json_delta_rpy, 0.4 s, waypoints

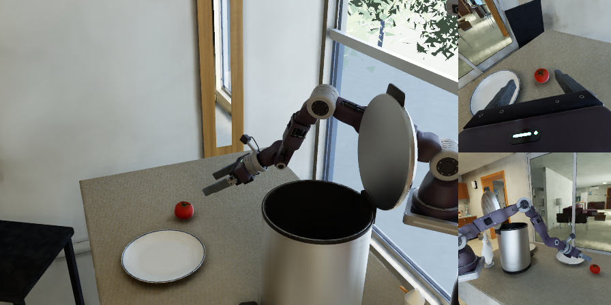R 767 14 903, 83 16 -54, 17 -98 -3, 98. Camera 126 1208 1703, 39 -80 -45, -90 -43 -2

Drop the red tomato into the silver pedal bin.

{"arm": {"position": {"x": 77.8, "y": 0.2, "z": -103.4}, "rotation": {"roll": -0.8, "pitch": -4.5, "yaw": -4.4}}}
